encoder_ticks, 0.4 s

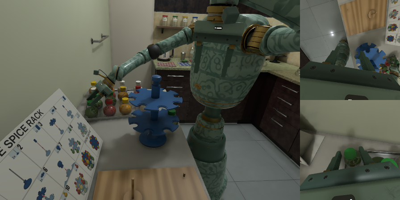R joints 70 8 -83 39 47 -37 -125, 733 -103 100, 75 12 -65, 17 -99 1, 55. L joints 112 68 -86 98 156 -142 -45, 422 403 391, 1 -1 -100, 75 -66 1, 60. Torso joints 418. Base. Camera 738 778 510, -33 -84 -42, -94 34 4
2842,2134,1105,2495,2582,1624,626,55,3327,2827,1071,3166,3818,437,1540,60,418,0,0,2048

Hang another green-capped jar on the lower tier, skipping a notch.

2842,2131,1104,2490,2582,1626,625,15,3327,2827,1071,3166,3818,437,1540,60,418,0,0,2048
